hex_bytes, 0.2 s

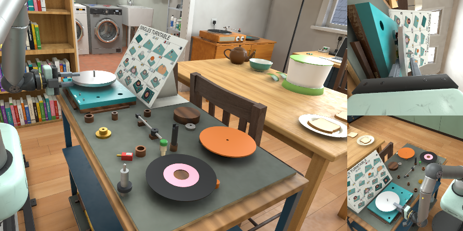R -369 363 1010, 85 3 53, 3 -100 1, 26. Base. Camera 1249, 4 44 90, 100 -8 0

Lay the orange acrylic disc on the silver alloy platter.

7FF7FA761800800800C3C800800800
